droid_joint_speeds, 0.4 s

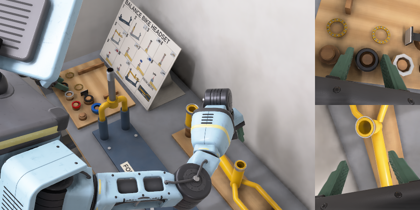R joints 93 37 -65 71 -128 93 -43, 644 -363 188, 18 -26 -95, -92 30 -26, 71. L joints 38 63 -39 100 -132 35 16, 518 391 40, 61 -19 -77, -30 -95 0, 48. Torso joints 427. Base. Camera -160 -758 1276, 51 46 -73, 68 -73 2

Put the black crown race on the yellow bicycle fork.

[0.00, 0.00, 0.00, 0.00, 0.00, 0.00, 0.00, 0.35, 0.00, 0.00, 0.00, 0.00, 0.00, 0.00, 0.00, 0.73, 0.000, 0.000, 0.000, 0.000]
